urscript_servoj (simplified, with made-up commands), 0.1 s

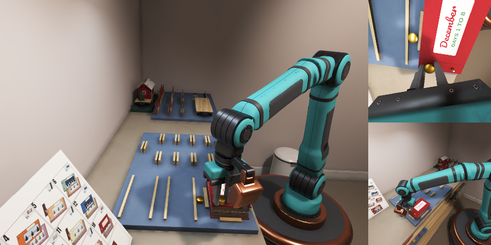R joints 55 10 96 0 74 -72, 455 -565 81, 0 0 -100, -29 96 0, 24. Base. Camera 969 -741 532, -92 10 -38, 9 99 5
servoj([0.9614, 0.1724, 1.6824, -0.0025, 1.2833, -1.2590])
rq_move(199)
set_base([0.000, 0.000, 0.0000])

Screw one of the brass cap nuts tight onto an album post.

servoj([0.9617, 0.1722, 1.6837, -0.0022, 1.2854, -0.7011])
rq_move(213)
set_base([0.000, 0.000, 0.0003])
